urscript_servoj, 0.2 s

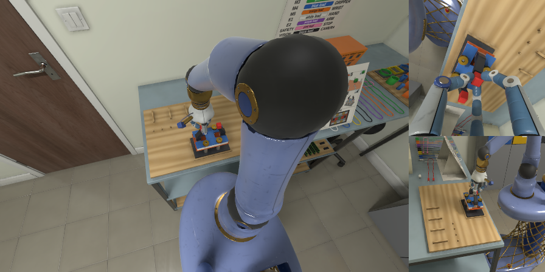R joints -49 4 -42 129 -1 45 10, 393 34 175, 7 -5 -100, 100 -3 7, 15, tips 0 -14 145, 15 9 146, -13 8 146. Torso joints 518. Base. Head -15 57. Camera 7 132 728, 52 -14 -84, -27 -96 0
servoj([-0.8544, 0.0644, -0.7331, 2.2441, -0.0147, 0.7874, 0.1667])
rq_move(228)
set_thumb([0.000, -0.014, 0.145])
set_index([0.015, 0.009, 0.146])
set_middle([-0.013, 0.008, 0.146])
set_torso([0.518])
set_base([0.000, 0.000, 0.0000])
set_head([-0.2693, 0.9987])

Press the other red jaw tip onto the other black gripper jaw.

servoj([-0.8536, 0.0673, -0.7326, 2.2444, -0.0116, 0.7855, 0.1636])
rq_move(255)
set_thumb([0.000, -0.002, 0.139])
set_index([-0.005, 0.000, 0.134])
set_middle([0.008, 0.000, 0.134])
set_base([0.000, 0.000, 0.0001])
